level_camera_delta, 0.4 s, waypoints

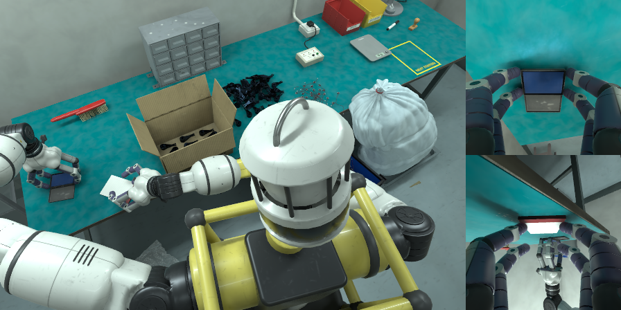R -492 1202 593, -75 60 27, -34 0 -94, 75, tips 29 -50 235, 29 51 235, -29 49 235, -29 -49 235. L -809 1228 658, 0 100 0, 98 0 19, 107, tips 29 66 235, 29 -67 235, -29 -67 235, -29 67 235. Camera 1252, -1 84 54, 100 1 0

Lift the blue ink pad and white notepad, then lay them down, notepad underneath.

R500500500501498500485t500529491i500455486m500458486r500542486 L500501500501500500481t500467494i500549490m500548490r500451490
